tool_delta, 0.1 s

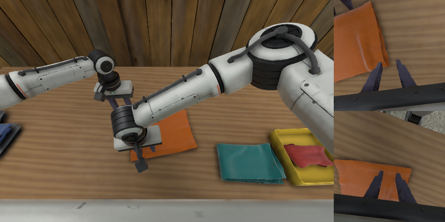R -75 525 195, 5 99 14, -98 7 -16, 37. L -183 525 364, 6 100 -3, -100 6 -4, 42. Base. Head 0 55. Camera 1351, 0 81 58, 100 0 0

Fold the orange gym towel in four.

R497535506500500500503 L505491508500500492503 B500500500
